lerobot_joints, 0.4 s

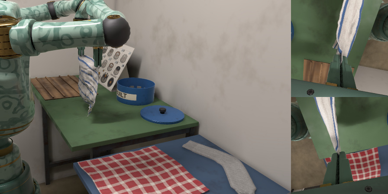R joints 104 29 -82 114 142 -121 36, 394 -86 278, 0 0 -100, 100 3 0, 2. L joints 107 36 -84 118 144 -120 36, 388 125 284, 0 1 -100, -100 -3 0, 2. Torso joints 342. Base. Camera 3 -1179 537, 47 82 -32, 88 -48 7
{"right_j1.pos": 103.9, "right_j2.pos": 29.0, "right_j3.pos": -82.0, "right_j4.pos": 114.0, "right_j5.pos": 142.0, "right_j6.pos": -121.1, "right_j7.pos": 36.1, "right_grip.pos": 2, "left_j1.pos": 106.8, "left_j2.pos": 36.3, "left_j3.pos": -83.7, "left_j4.pos": 118.2, "left_j5.pos": 144.0, "left_j6.pos": -120.3, "left_j7.pos": 35.9, "left_grip.pos": 2, "t1.pos": 341.7, "forward.pos": 0.0, "left.pos": 0.0, "turn_left.pos": 0.0}

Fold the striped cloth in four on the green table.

{"right_j1.pos": 108.0, "right_j2.pos": 29.5, "right_j3.pos": -82.1, "right_j4.pos": 116.5, "right_j5.pos": 146.3, "right_j6.pos": -120.7, "right_j7.pos": 38.3, "right_grip.pos": 0, "left_j1.pos": 110.9, "left_j2.pos": 36.6, "left_j3.pos": -83.7, "left_j4.pos": 120.4, "left_j5.pos": 148.6, "left_j6.pos": -120.1, "left_j7.pos": 38.1, "left_grip.pos": 0, "t1.pos": 341.7, "forward.pos": 0.0, "left.pos": 0.0, "turn_left.pos": 0.0}
